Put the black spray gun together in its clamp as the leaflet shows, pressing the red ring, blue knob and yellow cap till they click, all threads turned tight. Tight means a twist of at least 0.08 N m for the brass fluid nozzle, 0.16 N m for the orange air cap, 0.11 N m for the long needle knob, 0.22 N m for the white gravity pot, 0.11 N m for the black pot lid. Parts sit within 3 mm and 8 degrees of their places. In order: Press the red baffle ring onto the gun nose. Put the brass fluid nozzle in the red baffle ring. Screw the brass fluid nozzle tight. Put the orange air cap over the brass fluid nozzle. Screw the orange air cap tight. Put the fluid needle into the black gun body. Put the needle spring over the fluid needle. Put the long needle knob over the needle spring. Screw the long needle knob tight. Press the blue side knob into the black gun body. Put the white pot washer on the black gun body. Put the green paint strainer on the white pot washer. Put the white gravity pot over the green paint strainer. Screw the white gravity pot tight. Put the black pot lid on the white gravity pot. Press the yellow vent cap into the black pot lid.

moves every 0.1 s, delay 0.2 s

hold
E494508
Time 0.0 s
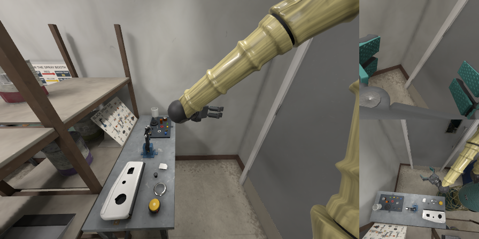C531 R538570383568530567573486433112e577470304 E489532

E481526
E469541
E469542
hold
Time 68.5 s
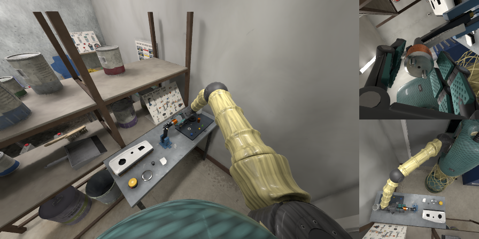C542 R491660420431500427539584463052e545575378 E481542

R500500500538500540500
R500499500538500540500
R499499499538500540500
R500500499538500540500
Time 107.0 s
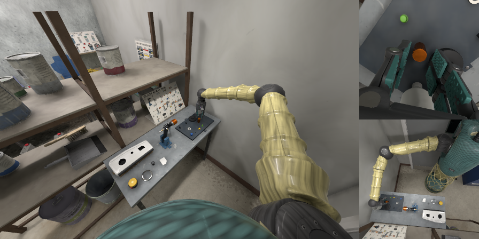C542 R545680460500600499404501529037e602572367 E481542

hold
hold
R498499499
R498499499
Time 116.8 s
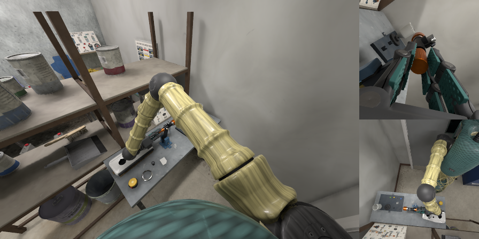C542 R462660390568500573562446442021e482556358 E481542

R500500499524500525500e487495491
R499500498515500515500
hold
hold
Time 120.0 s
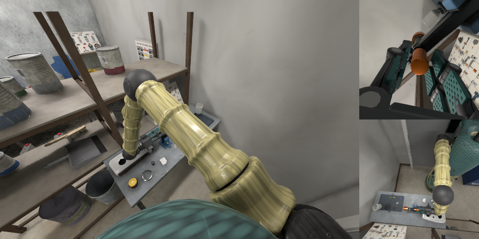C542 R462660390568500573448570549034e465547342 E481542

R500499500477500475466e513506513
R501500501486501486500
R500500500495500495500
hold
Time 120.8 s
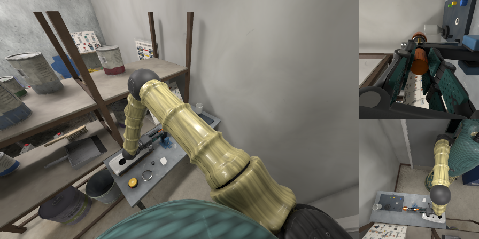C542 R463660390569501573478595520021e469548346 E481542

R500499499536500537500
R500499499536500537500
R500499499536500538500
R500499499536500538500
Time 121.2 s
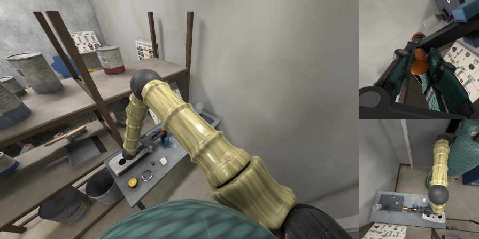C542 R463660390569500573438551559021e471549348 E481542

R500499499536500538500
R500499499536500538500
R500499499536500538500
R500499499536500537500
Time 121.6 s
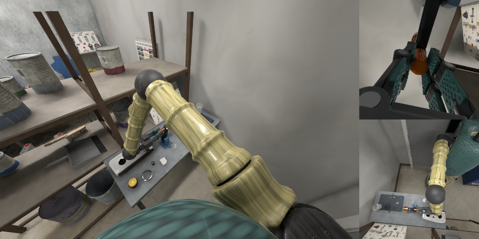C542 R463660390569500573430476567021e474551350 E481542

R500499499536500537500e511506509
R500499499536500538500
R500499499536500538500
R500499499536500537500
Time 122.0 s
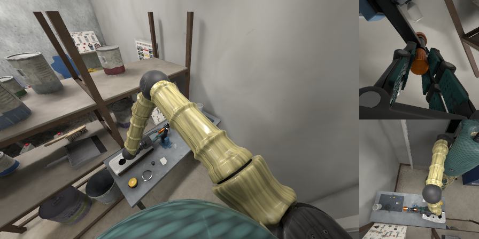C542 R463660390569500573462415536021e478553354 E481542

R500499499536500537500
R500499499536500538500
R500499499536500538500e507503505
R500499499536500537500e502503502
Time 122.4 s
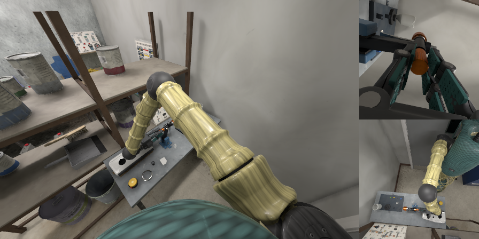C542 R463660390569501573517403485021e483556358 E481542

R500500499536500537500e500500500
R500499499536500538500e500500500
R500500499536500537500e499499499
R500500499531500532500e489494492
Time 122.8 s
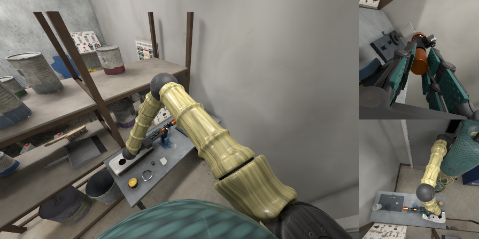C542 R463660390569501573561446442021e484556358 E481542

R500500499523500524500e488492491
R499500499514500514500
hold
hold
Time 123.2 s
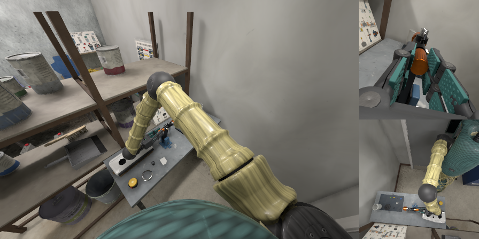C542 R463660391569500573573502431021e481554356 E481542

R500500499500500500512
hold
hold
R500499500
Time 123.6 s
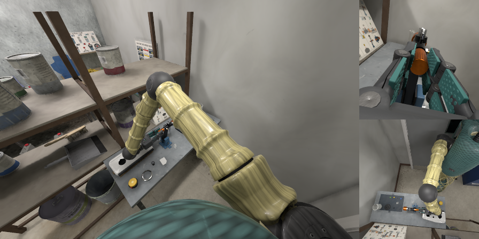C542 R463660390569501573572506431028e481554356 E481542

R500499500499500499500
R500499500488500487500
R500500500474500472500
R500500500466500464500
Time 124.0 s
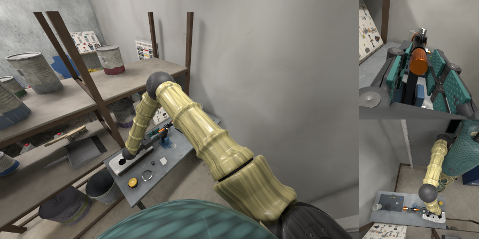C542 R463660390569501573573502431033e480554356 E481542

R500500500464500463500
R499500499464500463500
R500500499464500462500
R500499500464500462500
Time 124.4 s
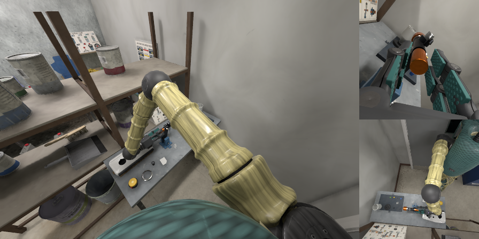C542 R463660390569500573556435448033e476552352 E481542

R500499500464500462500
R500500500465500463500
R500500500465500463500
R499499499464500462500
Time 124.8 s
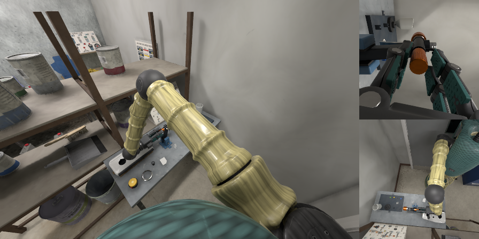C542 R463660390569500573506400494033e472550349 E481542

R500500499464500462500
R500500500464501462500
R500500500464501462500
R500500500464500463500
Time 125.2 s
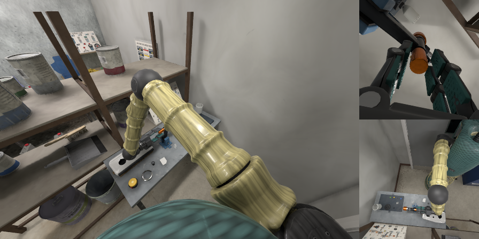C542 R463660390568500573454423544033e469549347 E481542

R500500500464500463500
R500499500465500462500
R500499500465500462500
R500499500464500462500
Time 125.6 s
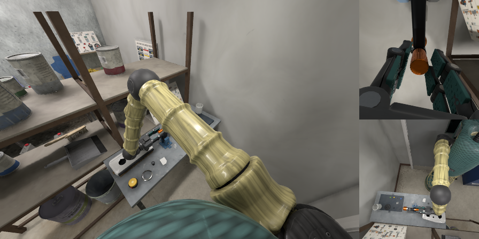C542 R463660390569500573428490568033e467548345 E481542

R500500499464500462500
R500500499464501463500
R500500500465501463500
R499500500470500468500e509504509
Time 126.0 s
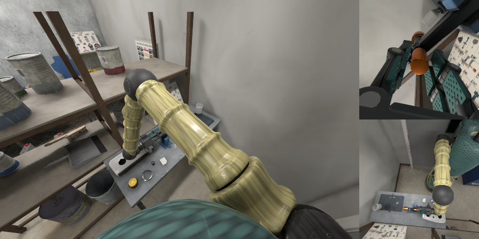C542 R463660390568500573443563553033e465547343 E481542

R500500499477500475467e513506513
R501500501486500486500
R500500501495500495500
R500499500
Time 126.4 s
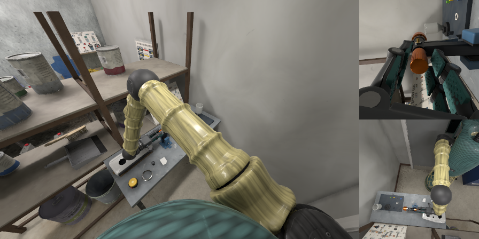C542 R462661390569500573478596520022e468548345 E481542

R500499500501500501500
R500499500512500512500
R500499500527500527500
R500499500535500536500
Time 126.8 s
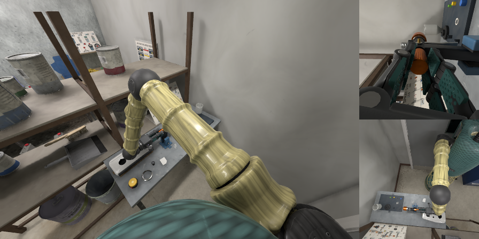C542 R463661390569501573478595520021e469548346 E481542

R500499500536500538500
R500499500536500537500
R500499500536500537500
R500499500536500537500
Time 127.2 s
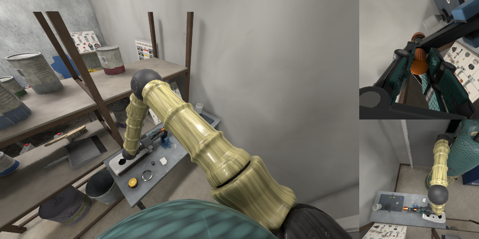C542 R462661390569501573434543562021e471550348 E481542

R500499500536500538500
R500499500536500538500
R500499500536500538500
R501499500536500538500
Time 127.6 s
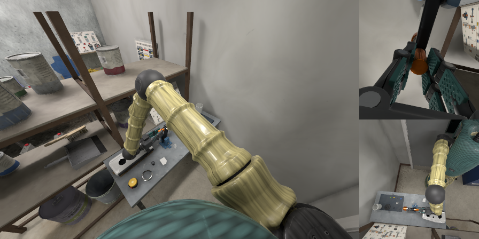C542 R462661390569501573429476567021e474551351 E481542

R501499499536500537500e511506509
R501499499536500537500
R501499499536500538500
R500499499536500538500
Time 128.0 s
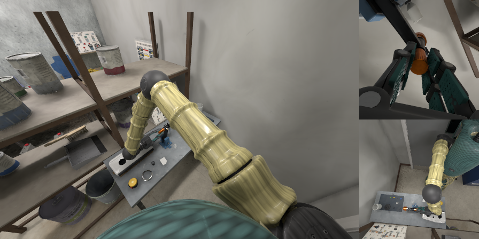C542 R463660390568500573462415536021e478553354 E481542

R500499499536500538500
R501500499535500538500
R501500499535500538500e507504505
R501500499535500538500e502499501
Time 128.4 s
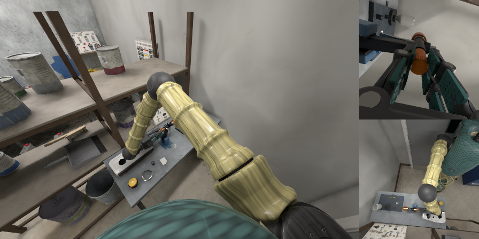C542 R462660390569500573517403484021e483556358 E481542

R500500499535500538500e500499500
R500500499535500538500e500500500
R500500500535500537500e499499499
R500500500530499532500e491493493
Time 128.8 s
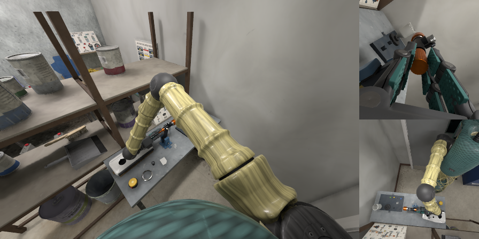C542 R463660390569500573565455439021e483556358 E481542

R500500500523499525500e489493492
R500500500514499515500
hold
R500500500501499501500
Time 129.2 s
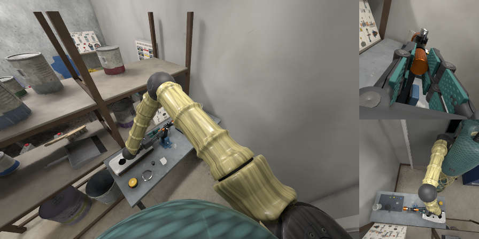C542 R463660391569500572572502431021e481555356 E481542

hold
R500500500500499500512
hold
hold
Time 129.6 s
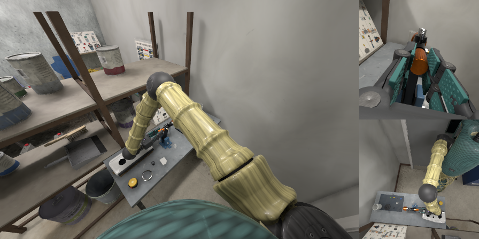C542 R463660390569500572572506431022e481555356 E481542

R500499499500500500500
R500499499499500499500
R500500500488500487500
R500500500474500473500
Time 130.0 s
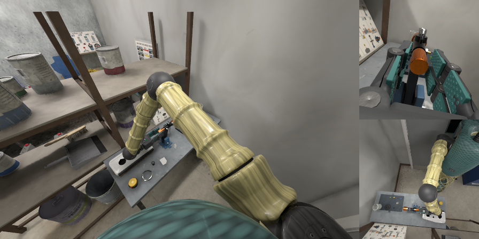C542 R463660390569500573573505431033e481554356 E481542

R500499500466500465500
R500499500465500463500
R500500499465500462500
R500501499464500462500
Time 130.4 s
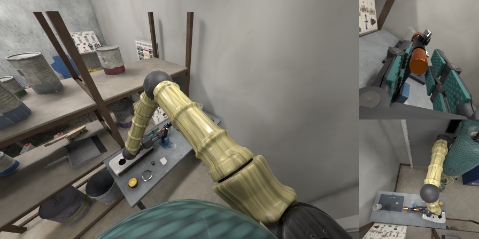C542 R463660391569500573564452440033e477552353 E481542

R499500500464500463500
R499499500465500463500
R500499500465500463500
R500500500465501463500
